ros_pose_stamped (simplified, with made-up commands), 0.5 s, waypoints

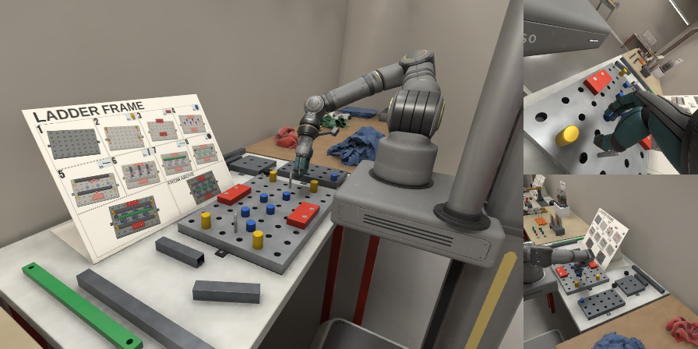R 330 -26 68, -1 1 -100, -4 100 1, 35, tips 13 16 104, 20 63 105, 6 63 105. Base. Camera 35 748 388, 46 -81 -37, -86 -51 3
pose: {position: {x: 0.3302, y: -0.0255, z: 0.0683}, orientation: {x: 0.019, y: -1.000, z: -0.005, w: 0.007}}
gripper: {position: 0.0350}
thumb: {thumb_x: 0.0128, thumb_y: 0.0155, thumb_z: 0.1042}
index: {index_x: 0.0203, index_y: 0.0632, index_z: 0.1052}
middle: {middle_x: 0.0058, middle_y: 0.0630, middle_z: 0.1053}
base: {forward: 0.0000, left: 0.0000, turn_left: 0.000}

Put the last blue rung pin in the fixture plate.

pose: {position: {x: 0.2750, y: -0.1970, z: 0.0478}, orientation: {x: -0.255, y: -0.967, z: 0.001, w: -0.001}}
gripper: {position: 0.0349}
thumb: {thumb_x: 0.0129, thumb_y: 0.0154, thumb_z: 0.1042}
index: {index_x: 0.0203, index_y: 0.0626, index_z: 0.1053}
base: {forward: 0.0002, left: 0.0002, turn_left: 0.000}
